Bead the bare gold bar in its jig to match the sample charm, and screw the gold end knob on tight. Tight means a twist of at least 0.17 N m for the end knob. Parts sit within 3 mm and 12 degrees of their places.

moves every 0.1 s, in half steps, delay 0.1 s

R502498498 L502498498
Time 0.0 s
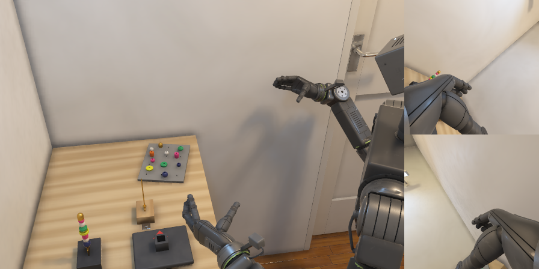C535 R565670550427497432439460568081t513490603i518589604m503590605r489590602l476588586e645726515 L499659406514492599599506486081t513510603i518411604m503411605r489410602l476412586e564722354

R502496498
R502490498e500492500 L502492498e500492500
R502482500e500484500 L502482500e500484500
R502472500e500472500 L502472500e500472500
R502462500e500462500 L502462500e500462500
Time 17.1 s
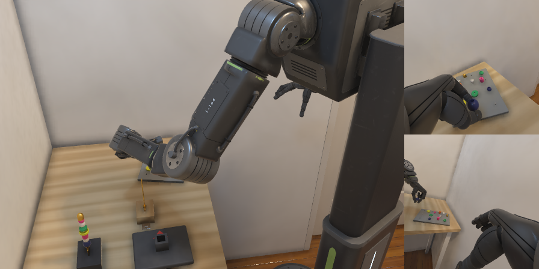C535 R563674532450586486425466556081t513490603i518589604m503590605r489590602l476588586e654631475 L460701496539592506515499401000t513473604i514457605m505464558r492466551l482467547e488638416

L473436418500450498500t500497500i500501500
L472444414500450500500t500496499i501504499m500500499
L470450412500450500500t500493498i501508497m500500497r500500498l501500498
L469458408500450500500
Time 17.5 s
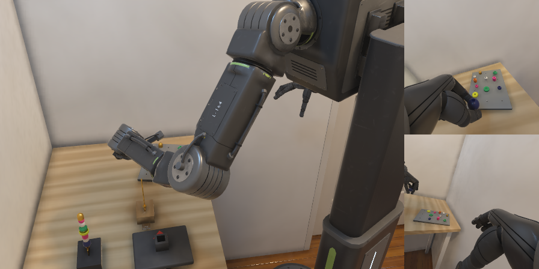C535 R563674532450586486425466556081t513490603i518589604m503590605r489590602l476588586e654631475 L456692486537592515537500407000t513472604i514456606m505464563r492467555l482467550e493633400

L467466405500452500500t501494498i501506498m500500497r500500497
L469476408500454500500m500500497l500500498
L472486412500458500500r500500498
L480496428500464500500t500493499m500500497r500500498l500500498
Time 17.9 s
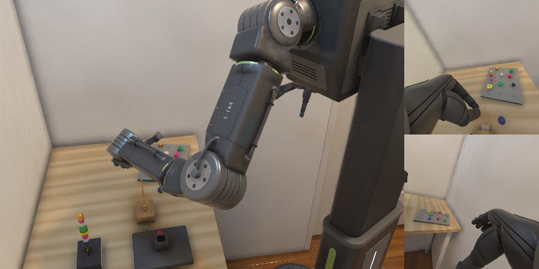C535 R563674532450586486425466556081t513490603i518589604m503590605r489590602l476588586e654631475 L451685470532592525562500421000t513469604i515460605m505463558r492467552l482467547e500628388

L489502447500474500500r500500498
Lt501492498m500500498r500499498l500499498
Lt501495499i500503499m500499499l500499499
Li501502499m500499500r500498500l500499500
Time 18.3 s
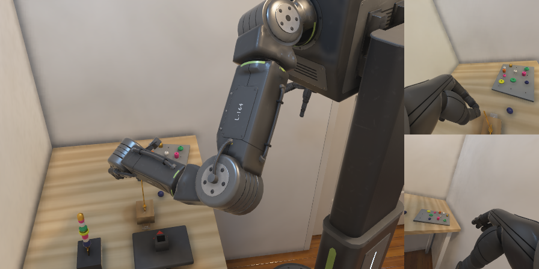C535 R563674532450586486425466556081t513490603i518589604m503590605r489590602l476588586e654631475 L448685461527591530574500432000t512468604i515460604m505463555r492466550l482467545e506626384

Li501502499m500500501
L502498502r500500501l500500501
L506490511497504504500t500499499i499497501m500501502r500500501l500500501
L514480523493508507500t500507500i498487502m500500504r500501503l501501502
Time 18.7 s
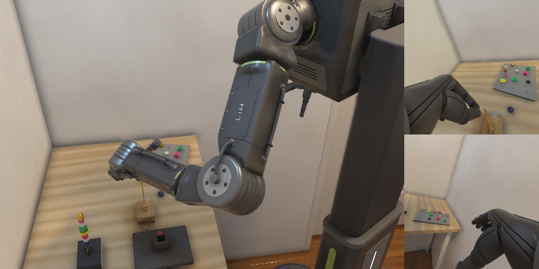C535 R563674532450586486425466556081t513490603i518589604m503590605r489590602l476588586e654631475 L448685461527591530574500433000t512469605i515460604m505463556r492465550l482466545e506626383

L528468541488514512500t500513500i498480501m500500505r500501504l501501503
L539460559483518515500t500513500i498480500m500500505r500501504
L552468578481522519500i499488499r500500502l500501502
L560482589478526523500i499495499r500500502
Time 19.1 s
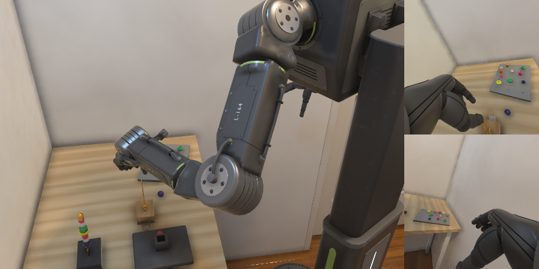C535 R563674532450586486425466556081t513490603i518589604m503590605r489590602l476588586e654631475 L452681466523595522569500428016t512481605i513441606m505463562r492466554l483467548e505626384

L562510591475528526500l500500501
L560540587473528526500
L550570575473530526500
L539592559475530526500
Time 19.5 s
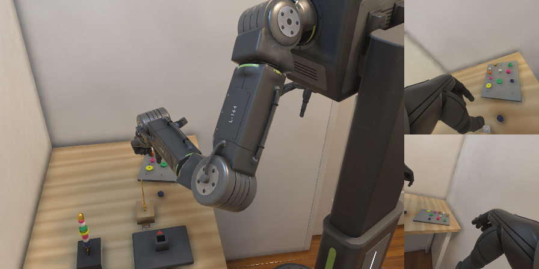C535 R563674532450586486425466556081t513490603i518589604m503590605r489590602l476588586e654631475 L461683479513599507559498419019t512483604i512439605m505464563r492466556l482468550e503632391

L524610538480524521500t500499500
L512622522
L501626508
L492624499
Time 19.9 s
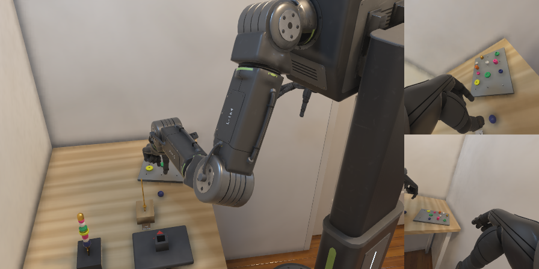C535 R563674533450586486425466556081t513490603i518589604m503590605r489590602l476588586e654631475 L464700485503600496549495413019t512482604i512439605m505463563r492466556l482467550e504638400

L487610492
L488594490
L489570492
L493550495
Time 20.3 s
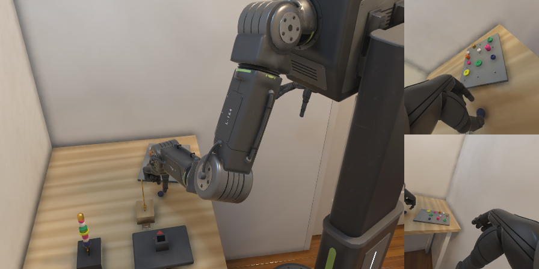C535 R563674532450586486425466556081t513490603i518589604m503590605r489590602l476588586e654631475 L462717485503600495548494413018t512482604i512439605m505463563r492466556l482467550e504641406

L496530497
hold
hold
hold
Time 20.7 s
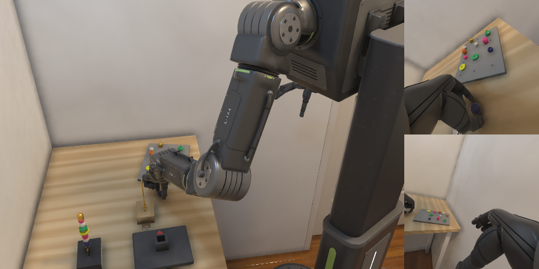C535 R563674532450586486425466556081t513490603i518589604m503590605r489590602l476588586e654631475 L461722484503600495549495413018t512482604i512439605m505463563r492466556l482467550e504642408

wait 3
Lt500496500i500504500
hold
Lt500496500i500505500
Lt500496500i500505500
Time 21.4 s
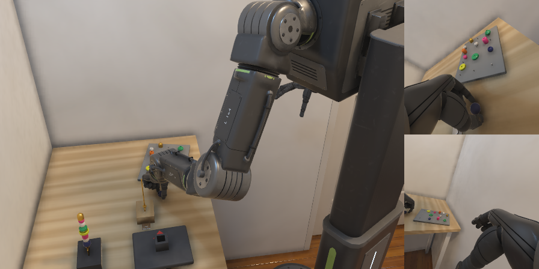C535 R563674532450586486425466556081t513490603i518589604m503590605r489590602l476588586e654631475 L461722484503600495549495413014t512479604i512441605m505464563r492466556l482467550e504642408

Lt500496500i500505500
Li501505500
Lt500496500i501505500
Lt500497499i500504499r500500499
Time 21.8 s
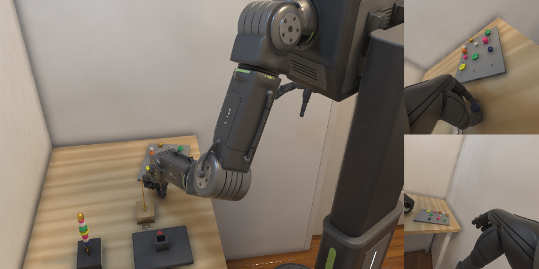C535 R563674532450586486425466556081t513490603i518589604m503590605r489590602l476588586e654631475 L461722484503600495549495413008t513476604i513446606m505464563r492466556l482467550e504642408

Lt501493498i501508497m500500497r500500498l500499498
Lr500500497l500500498
L500496500t501491498i501508498l500500498
L500488500m500500497r500500498l500500498
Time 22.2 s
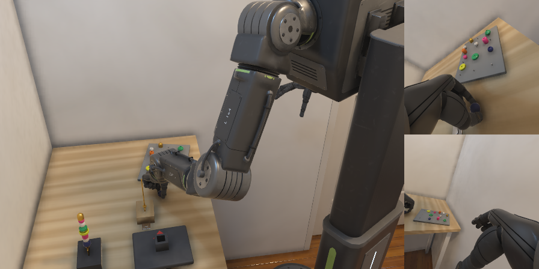C535 R563674532450586486425466556081t513490603i518589604m503590605r489590602l476588586e654631475 L461722484503600495549495413007t513476604i513448605m505463560r492466553l482467548e504642408

L502484500500502502500r500500498
L504484501499504508500m500500497r499500498l501499498
L508486501497508516500
L512486502496510524500m500500497r500500498l500499498
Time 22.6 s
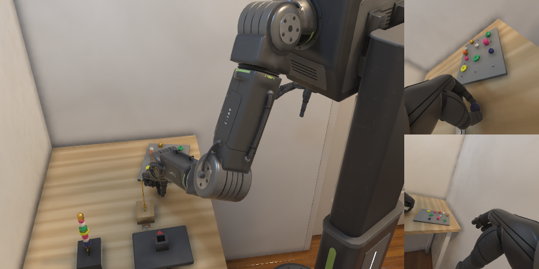C535 R563674532450586486425466556081t513490603i518589604m503590605r489590602l476588586e654631475 L461720484501600495548495412007t513475604i513448606m505463557r492466551l482466546e504642408

L518488503497514530500
L520486503496516538500
L526488502495520542500m500499499r500499499
L526490502493520543500
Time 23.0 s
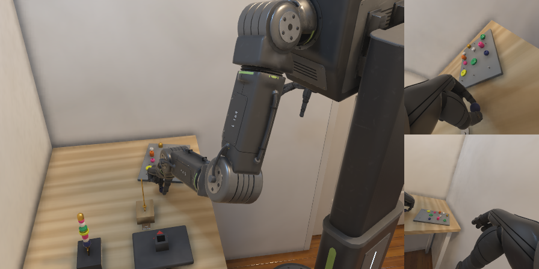C535 R563674532450586486425466556081t513490603i518589604m503590605r489590602l476588586e654631475 L463718485485599493542500409007t513475604i513448606m506463554r492466549l482466544e509643406

L530494503493522543500
L530498503493520543500
L530502503494520546500
L528506501494520546500
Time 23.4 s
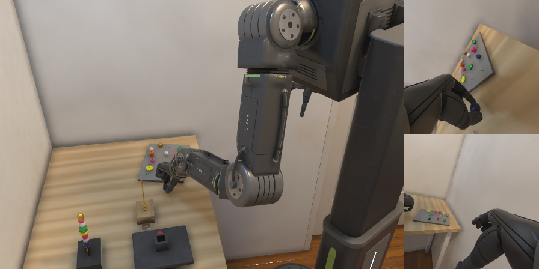C535 R563674532450586486425466556081t513490603i518589604m503590605r489590602l476588586e654631475 L467717485462592493531505405007t513475604i513448606m506462554r492465549l482466544e520645406

L528508501494522546500
L526512500492522545500
L526514502493520543500
L522516500493518539500
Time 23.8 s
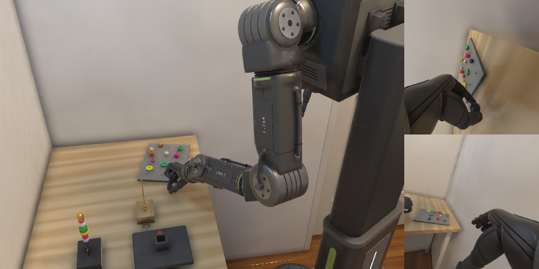C535 R564674532450586486425466556081t513490603i518589604m503590605r489590602l476588586e654631475 L470717485441580495518508402007t513475604i513448606m506462554r492465549l482466544e533646410

L520516501495516532500
L516514501496512526500
L512514500497508518500
L508514499
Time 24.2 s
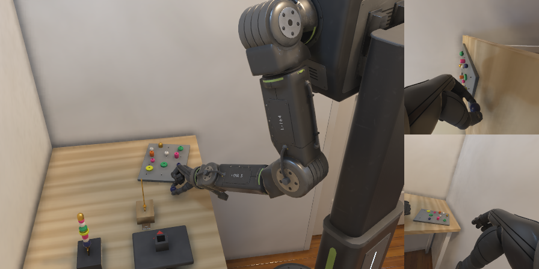C535 R564674533450586486425466556081t513490603i518589604m503590605r489590602l476588586e654631475 L472719486428569499509508401007t513475604i513448606m506462554r492465549l482466544e546647418

L504514499
L502512500
L500510500
hold
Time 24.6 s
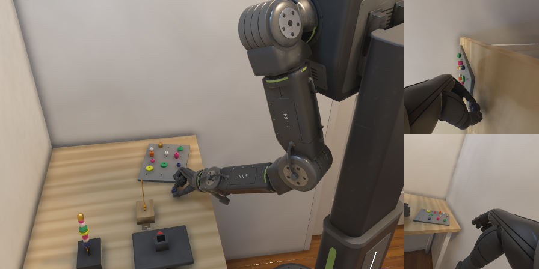C535 R564674533450586486425466556081t513490603i518589604m503590605r489590602l476588586e654631475 L473721486425567499507507401007t513475604i513448606m506462554r492465549l482466544e550647424

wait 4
L498500500
hold
hold
L498500500
hold
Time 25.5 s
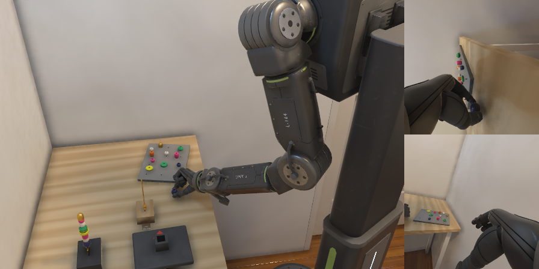C535 R564674533450586486425466556081t513490603i518589604m503590605r489590602l476588586e654631475 L473722486425567499508507401007t513475604i513448606m506462554r492465549l482466544e550647425

hold
hold
L500504500
hold
L500504500
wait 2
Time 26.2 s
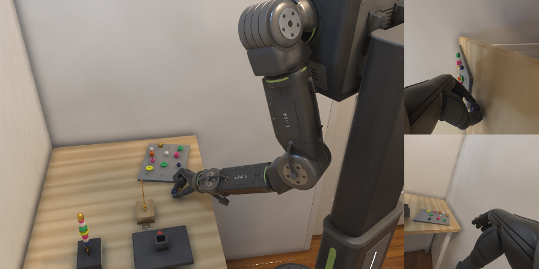C535 R564674533450586486425466556081t513490603i518589604m503590605r489590602l476588586e654631475 L473722486425567499508507401007t513475604i513448606m506462554r492465549l482466544e549647425

Lt501494499i501506499r500499499
Lt500498500i500502500r500499500
Lt500501500i500499500r500501500
Lt500501500r500501500
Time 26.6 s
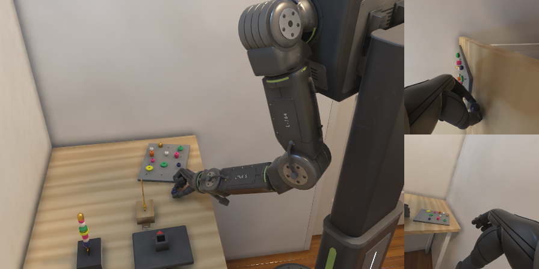C535 R564674533450586486425466556081t513490603i518589604m503590605r489590602l476588586e654631475 L473722486425567499508507401008t512475605i513447606m506462554r492465548l482466544e549647425

Lt501502500i500499500
Lt501503500i500498500
Lt501506500i500493500m500500501r500500501l500500501
Lt501508500m500501504r500500502
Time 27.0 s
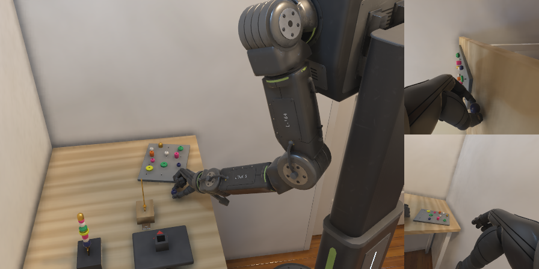C535 R564674533450586486425466556081t513490603i518589604m503590605r489590602l476588586e654631475 L473722486425567499508507401011t512477605i513445606m506462554r492466549l482466544e549647425

Lt501507500m500500504r500499504l501502503
Li500499499m500500505r500500503l500501504
Lt501503500m500500504r499500503
Lm500501504l500500502
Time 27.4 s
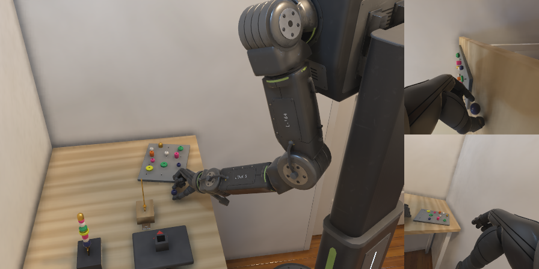C535 R564674533450586486425466556081t513490603i518589604m503590605r489590602l476588586e654631475 L473722486425567499508507401020t512484604i513439606m506463558r492465552l482467547e549647425

Lr500500502
L498496498t502501500l500500501
L498492500l500500501
L498486500501498494500t502500500r500501501
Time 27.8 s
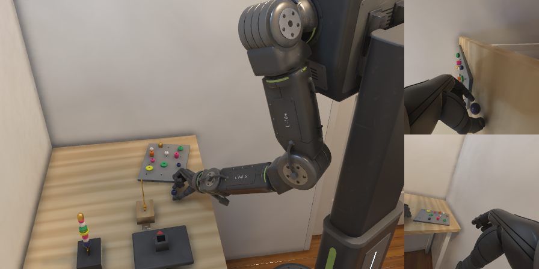C535 R564674533450586486425466556081t513490603i518589604m503590605r489590602l476588586e654631475 L473722486425567499508507401021t513485604i513439605m506464562r492466554l482467549e549647425

L498482500504494488500t500498500
L496480499509490481500t499497500
L496484497513486474500t499497500e460498451
L494486497516482466500e452498449
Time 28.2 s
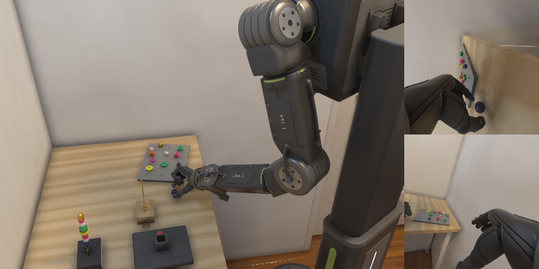C535 R564674533450586486425466556081t513490603i518589604m503590605r489590602l476588586e654631475 L472720485430571498511509401019t513483604i513439605m506464562r492466555l482467550e547647420

L494486499517480460500e445496450
L492486497517478458500
L492486497517478458500
L493486495517478458500
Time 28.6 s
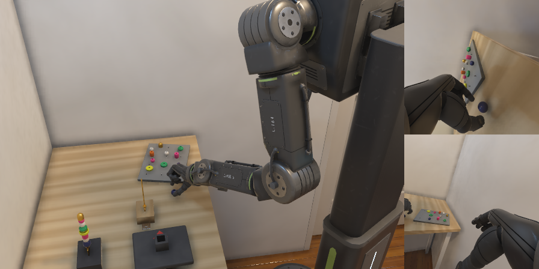C535 R564674532450586486425466556081t513490603i518589604m503590605r489590602l476588586e654631475 L472718485445583498524514404018t513482604i513439605m506464562r492467555l482467550e540646413

L493486495519478459500
L491488494519478457500
L489488494519478457500
L487490494519478459500
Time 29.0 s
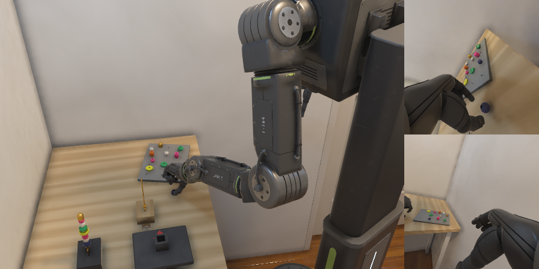C535 R564674532450586486425466556081t513490603i518589604m503590605r489590602l476588586e654631475 L471716484464593502539517409018t513482604i513439605m506464562r492467555l482467550e532645407

L487492492517478458500
L487492492517478458500
L487494492517478458500
L486494489519478459500
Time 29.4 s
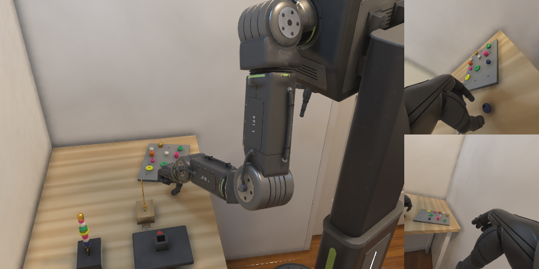C535 R563674532450586486425466556081t513490603i518589604m503590605r489590602l476588586e654631475 L470715484483598507551515415018t513482604i513439605m506464562r492467555l482467550e524644403

L486496489519478459500
L486496489519478459500
L486498489517478458500
L488498490517478460500
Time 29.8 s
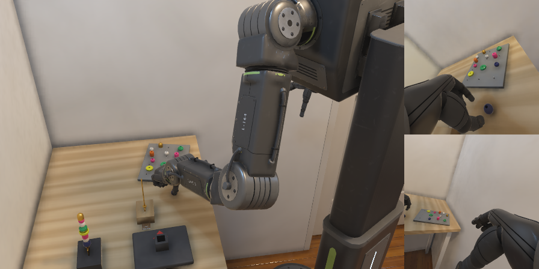C535 R563674532450586486425466556081t513490603i518589604m503590605r489590602l476588586e654631475 L469715482505598518565510424018t513482604i513439605m506464562r492467555l482467550e516641400

L488500490516480462500
L489500492516482466500
L491500492513486472500
L495500495
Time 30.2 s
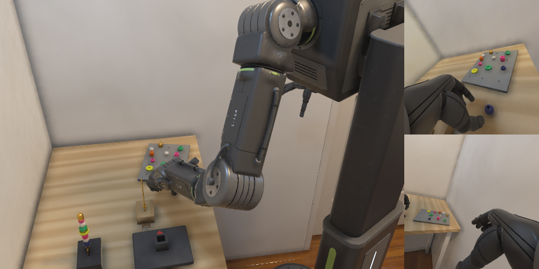C535 R563674532450586486425466556081t513490603i518589604m503590605r489590602l476588586e654631475 L468715481522594528573503432018t513482604i513439605m506464562r492467555l482467550e508638398

hold
L500500498501498496500
hold
hold
hold
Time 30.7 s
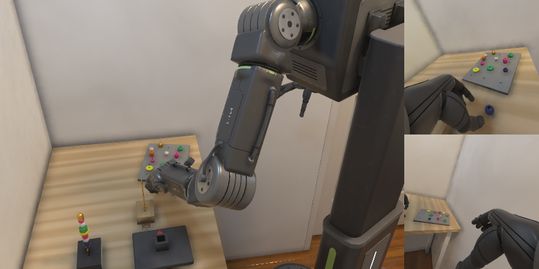C535 R563674532450586486425466556081t513490603i518589604m503590605r489590602l476588586e654631475 L467715481527591531576500435018t513482604i513439605m506464562r492467555l482467550e504636397

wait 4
L510506512
L519516521
L524528526
L524536526
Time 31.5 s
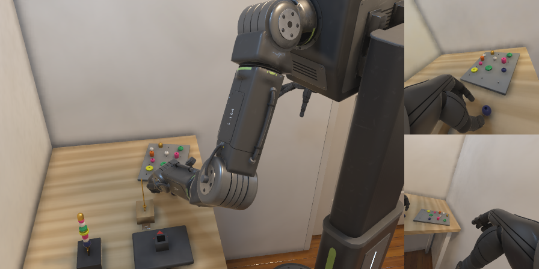C535 R563674532450586486425466556081t513490603i518589604m503590605r489590602l476588586e654631475 L469716482527591531576500435018t513482604i513439605m506464562r492467555l482467550e505637398

L519536519
L512530512
hold
hold
